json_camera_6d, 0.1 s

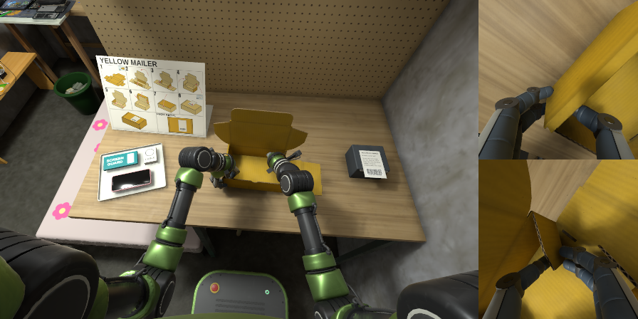R 141 23 914, 7 6 100, 57 82 -9, 9, tips 0 -14 146, 12 10 145, -12 14 147. L -48 81 883, 7 51 86, 88 -44 19, 6, tips 0 10 141, 12 -15 145, -12 -11 143. Base. Camera 829, 0 -52 -86
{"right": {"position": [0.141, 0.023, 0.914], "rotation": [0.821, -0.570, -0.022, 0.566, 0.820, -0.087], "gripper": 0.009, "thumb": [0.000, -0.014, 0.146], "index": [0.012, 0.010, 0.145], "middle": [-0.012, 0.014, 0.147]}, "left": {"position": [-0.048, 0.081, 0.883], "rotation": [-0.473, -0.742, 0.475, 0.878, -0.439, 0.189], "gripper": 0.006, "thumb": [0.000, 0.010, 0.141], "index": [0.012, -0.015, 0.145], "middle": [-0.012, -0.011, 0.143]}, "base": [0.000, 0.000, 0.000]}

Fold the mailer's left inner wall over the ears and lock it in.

{"right": {"position": [0.140, 0.012, 0.886], "rotation": [0.818, -0.574, -0.017, 0.572, 0.817, -0.079], "gripper": 0.014, "thumb": [0.000, -0.017, 0.146], "index": [0.012, 0.014, 0.146], "middle": [-0.012, 0.015, 0.147]}, "left": {"position": [-0.048, 0.081, 0.883], "rotation": [-0.475, -0.741, 0.475, 0.877, -0.441, 0.190], "gripper": 0.000, "thumb": [0.000, -0.002, 0.136], "index": [0.012, 0.002, 0.138], "middle": [-0.012, -0.003, 0.141]}, "base": [0.000, 0.000, 0.000]}
